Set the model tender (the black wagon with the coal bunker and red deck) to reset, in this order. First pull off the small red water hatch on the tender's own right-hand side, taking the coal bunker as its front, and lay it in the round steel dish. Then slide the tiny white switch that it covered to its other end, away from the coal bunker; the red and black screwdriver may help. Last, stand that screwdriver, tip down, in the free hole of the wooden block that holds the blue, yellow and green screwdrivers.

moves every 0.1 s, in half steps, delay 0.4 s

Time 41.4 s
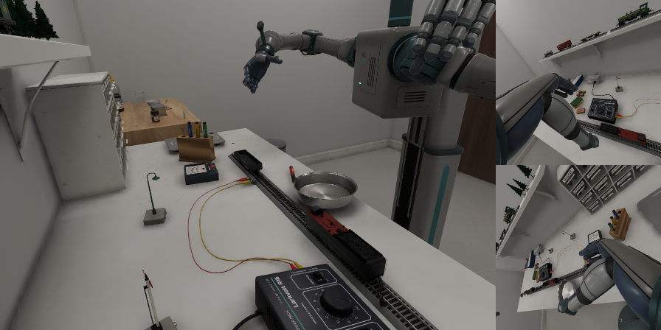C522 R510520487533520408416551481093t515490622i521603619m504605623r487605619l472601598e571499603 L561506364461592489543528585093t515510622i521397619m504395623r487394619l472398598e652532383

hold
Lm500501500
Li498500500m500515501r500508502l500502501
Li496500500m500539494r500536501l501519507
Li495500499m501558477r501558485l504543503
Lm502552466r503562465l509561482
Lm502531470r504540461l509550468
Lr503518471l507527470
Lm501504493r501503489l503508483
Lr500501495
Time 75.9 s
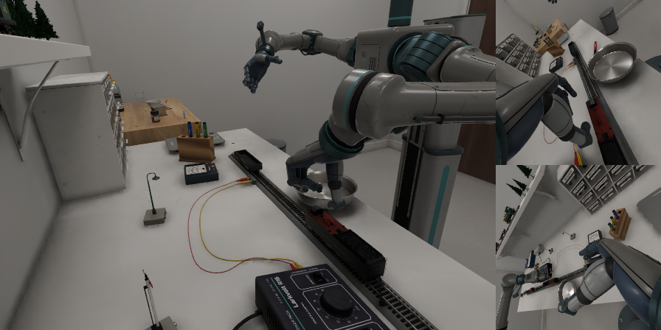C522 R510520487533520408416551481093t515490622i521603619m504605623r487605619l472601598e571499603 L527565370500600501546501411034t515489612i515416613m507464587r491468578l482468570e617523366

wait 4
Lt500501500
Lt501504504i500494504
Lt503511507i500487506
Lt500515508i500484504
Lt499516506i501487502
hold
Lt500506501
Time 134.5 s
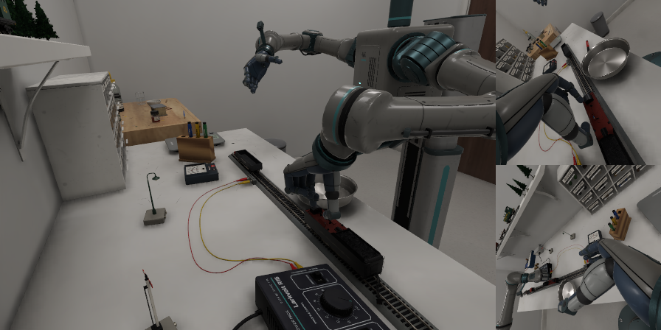C522 R510520487533520408416551481093t515490622i521603619m504605623r487605619l472601598e571499603 L526571371499600502537502407025t515489612i522435619m507463587r491468578l481468570e614527366

L502506498
hold
hold
hold
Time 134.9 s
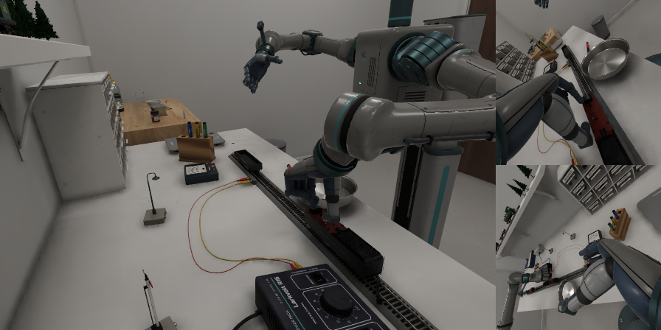C522 R510520487533520408416551481093t515490622i521603619m504605623r487605619l472601598e571499603 L526572371499600503536504407024t515489612i522437619m507463587r491468578l481468570e614527366

hold
hold
hold
hold
hold
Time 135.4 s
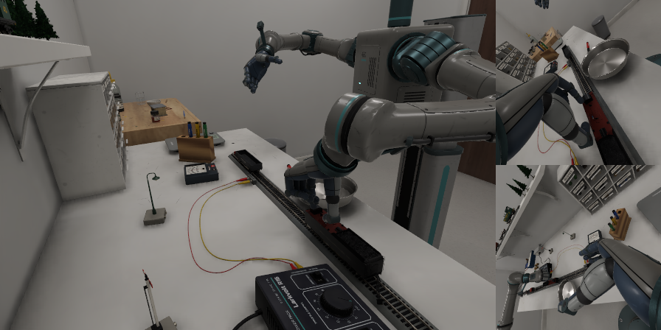C522 R510520487533520408416551481093t515490622i521603619m504605623r487605619l472601598e571499603 L526572371499600504536504407024t515489612i522437619m507463587r491468578l481468570e614528366

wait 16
L500500500
L500494500
L500490500
L500490500
hold
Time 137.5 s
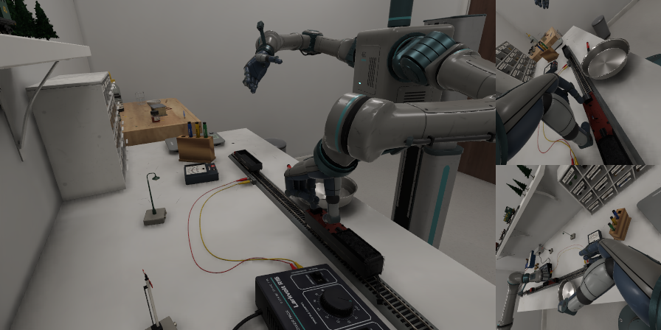C522 R510520487533520408416551481093t515490622i521603619m504605623r487605619l472601598e571499603 L526572371499600504536504407024t515489612i522437619m507463587r491468578l481468570e614528366

hold
L500500500
hold
hold
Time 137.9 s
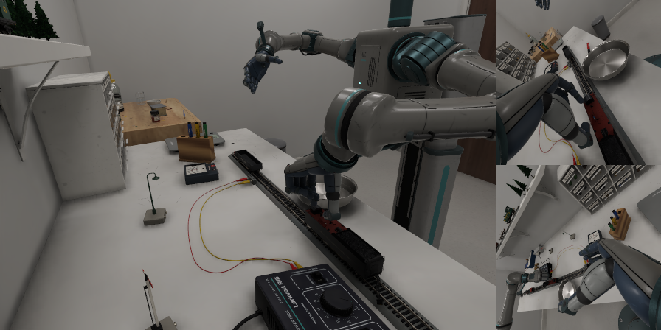C522 R510520487533520408416551481093t515490622i521603619m504605623r487605619l472601598e571499603 L526570371499600503536503407025t515489612i522436619m507463587r491468578l481468570e614527366

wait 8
Li499501500
hold
Li500501500
Li500501500
Li500501500
Li500501500
Li500501500
Li500501500
Li500501500
Li500501500
Li500501500
Li500501500
Li500501500
Li500501500
Li500501500
Li500501500
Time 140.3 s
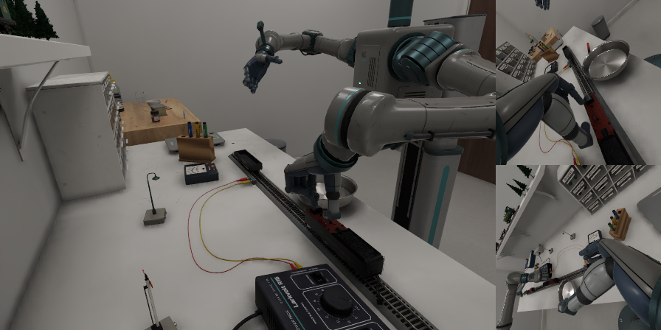C522 R510520487533520408416551481093t515490622i521603619m504605623r487605619l472601598e571499603 L526570371499600503536503407022t515489612i522441619m507463587r491468578l481468570e614527366

Li500501500
Li500501500
hold
Li500501500
hold
Li500501500
hold
Li500501500
hold
hold
Li500501500
hold
hold
Li499501500
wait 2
Li500501500
hold
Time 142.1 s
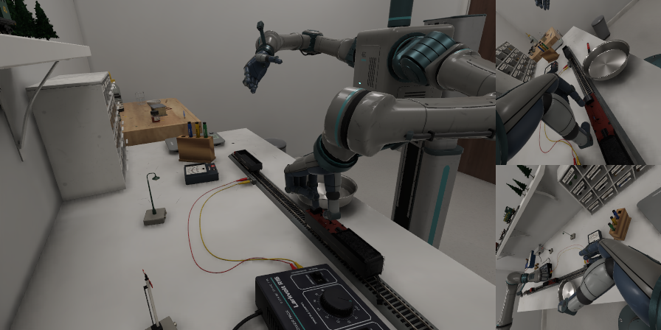C522 R510520487533520408416551481093t515490622i521603619m504605623r487605619l472601598e571499603 L526570371499600503536503407021t515489612i521444619m507463587r491468578l481468570e614527366

Li500501500
Li500501500
Li500501500
Li500501500
Li500501500
Li500501500
Li500501500
Li500501500
Li500501500
Li500501500
Li500501500
Li500501500
Li500503499
hold
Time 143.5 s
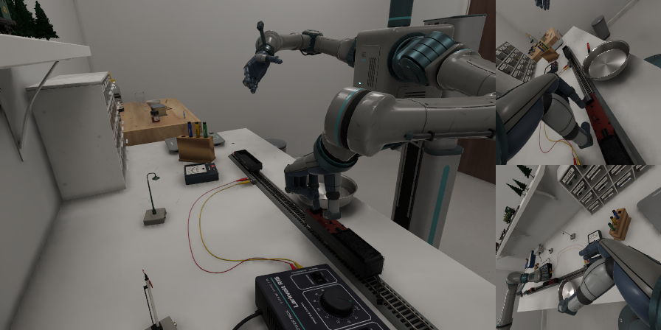C522 R510520487533520408416551481093t515490622i521603619m504605623r487605619l472601598e571499603 L526570371499600503536503407018t515489612i521449619m507463587r491468578l481468570e614527366

Li500503499
Li500503499
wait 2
Li500499500
Li500499500
hold
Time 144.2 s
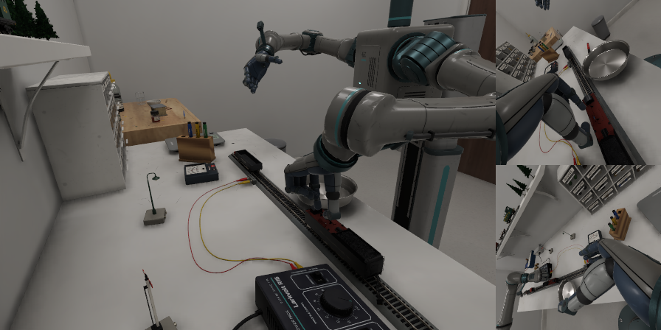C522 R510520487533520408416551481093t515490622i521603619m504605623r487605619l472601598e571499603 L526570371499600503536503407016t515489612i521453618m507463587r491468578l481468570e614527366

Li500502499
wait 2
L500502500
L500506500i500501499
L500508500
L500506500
hold
L500502500i500501500
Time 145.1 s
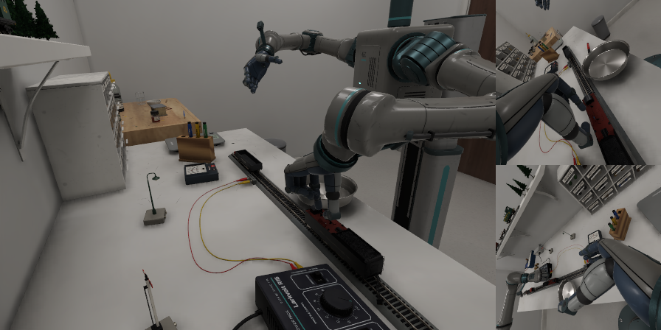C522 R510520487533520408416551481093t515490622i521603619m504605623r487605619l472601598e571499603 L526570371499600503536503407016t515489612i521454617m507463587r491468578l481468570e614527366

hold
hold
Li500499500
hold
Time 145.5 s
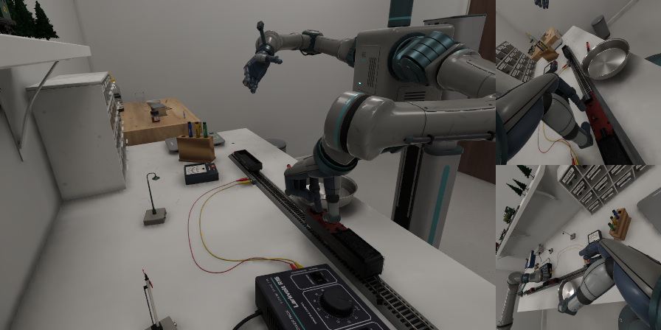C522 R510520487533520408416551481093t515490622i521603619m504605623r487605619l472601598e571499603 L526571371499600503536503407015t515489612i521455616m507463587r491468578l481468570e614527366

hold
Li500501500
hold
hold
Li500499500
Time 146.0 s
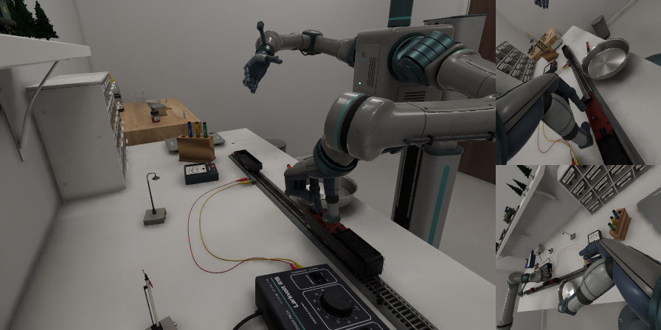C522 R510520487533520408416551481093t515490622i521603619m504605623r487605619l472601598e571499603 L526571371499600503536503407015t515489612i521455616m507463587r491468578l481468570e614527366

Li500498501
hold
Li499500500
Li500500501
hold
Li500499500
Li500499500
hold
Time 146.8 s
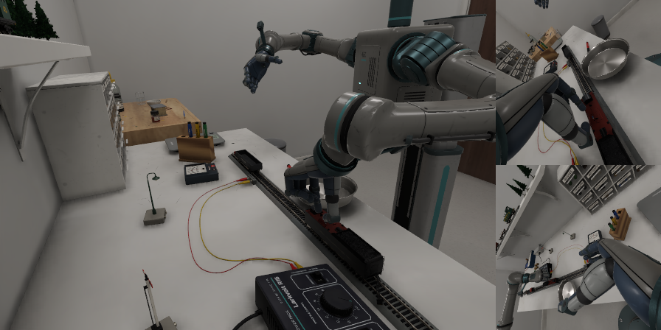C522 R510520487533520408416551481093t515490622i521603619m504605623r487605619l472601598e571499603 L526571371499600503536503407015t515489612i520455617m507463587r491468578l481468570e614527366

hold
L500502502
L500506502
L500506500
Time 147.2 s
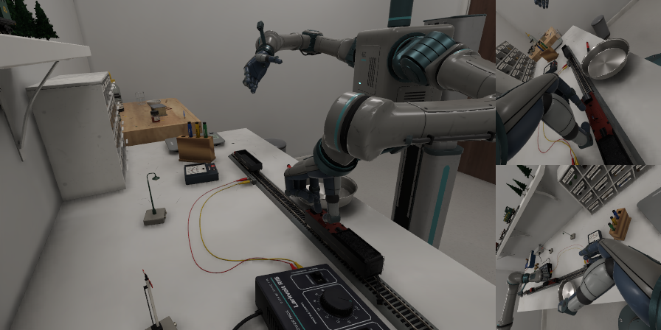C522 R510520487533520408416551481093t515490622i521603619m504605623r487605619l472601598e571499603 L526571371499600503536503407016t515489612i521453618m507463587r491468578l481468570e614527366

L500506500
L500504500
L500504500
hold
hold
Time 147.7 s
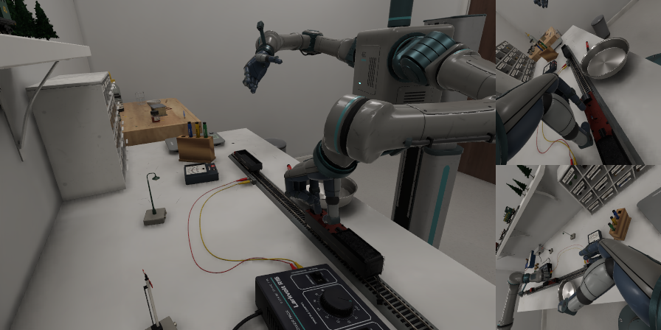C522 R510520487533520408416551481093t515490622i521603619m504605623r487605619l472601598e571499603 L526573371499600503536503407016t515489612i521453618m507463587r491468578l481468570e614528366

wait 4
L500500498
L500502498
hold
L500504500
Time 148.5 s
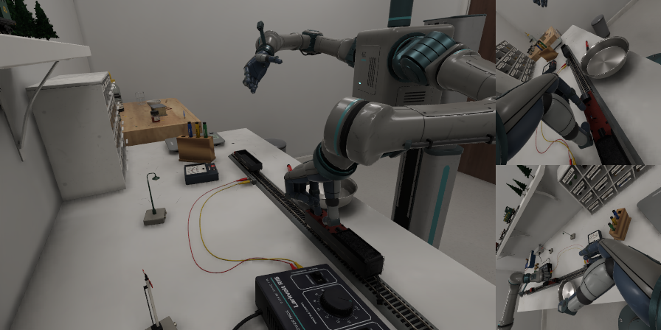C522 R510520487533520408416551481093t515490622i521603619m504605623r487605619l472601598e571499603 L526573371499600503536503407016t515489612i521453618m507463587r491468578l481468570e614528367

L500504500
L500504500
hold
hold
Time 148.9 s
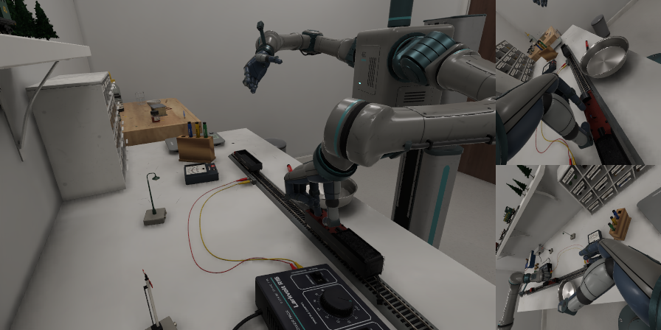C522 R510520487533520408416551481093t515490622i521603619m504605623r487605619l472601598e571499603 L526574371499600503536503407016t515489612i521453618m507463587r491468578l481468570e614528366

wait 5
L502502500
hold
hold
L500502500
hold
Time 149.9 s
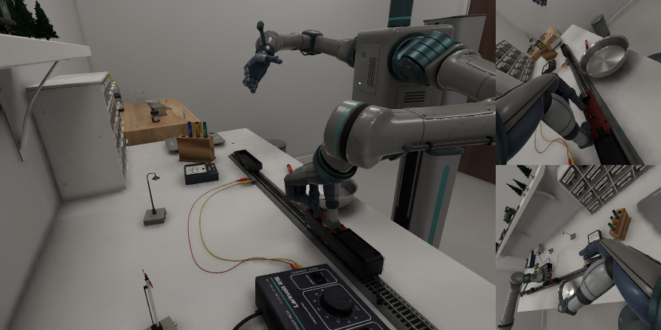C522 R510520487533520408416551481093t515490622i521603619m504605623r487605619l472601598e571499603 L526574371499600503536503407016t515489612i521453618m507463587r491468578l481468570e614528367

hold
hold
hold
Li500499500
